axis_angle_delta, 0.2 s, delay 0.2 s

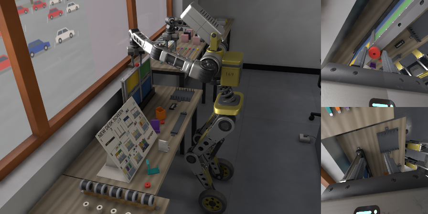R 420 -300 350, 0 0 -100, -100 -1 0, 52. L 560 18 340, 0 0 -100, -87 -50 0, 40. Base. Camera -246 1697 1055, 31 -81 -50, -94 -34 -4

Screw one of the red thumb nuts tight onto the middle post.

right position: 0.0 0.0 0.0
left position: 0.0 0.0 -0.2; gripper: 1.9
base: 0.0 0.0 0.0
